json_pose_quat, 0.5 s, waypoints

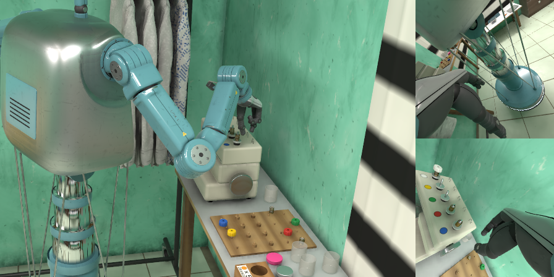R 424 -343 1040, 1 0 -100, 100 0 1, 12, tips 15 28 124, 15 66 126, 6 43 74. L 127 262 829, 0 9 -100, 8 99 9, 96, tips 15 12 123, 21 -106 124, 4 -106 125. Base. Camera -889 -1500 1752, 64 65 -40, 73 -68 6
{"right": {"position": [0.424, -0.343, 1.040], "rotation": [0.003, 0.707, 0.707, 0.004], "gripper": 0.012, "thumb": [0.015, 0.028, 0.124], "index": [0.015, 0.066, 0.126], "middle": [0.006, 0.043, 0.074]}, "left": {"position": [0.127, 0.262, 0.829], "rotation": [0.004, -0.040, -0.998, -0.045], "gripper": 0.096, "thumb": [0.015, 0.012, 0.123], "index": [0.021, -0.106, 0.124], "middle": [0.004, -0.106, 0.125]}, "base": [0.000, 0.000, 0.000]}

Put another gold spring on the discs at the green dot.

{"right": {"position": [0.403, -0.502, 0.921], "rotation": [0.003, 0.797, 0.605, 0.000], "index": [0.015, 0.066, 0.125]}, "left": {"position": [0.128, 0.262, 0.828]}}
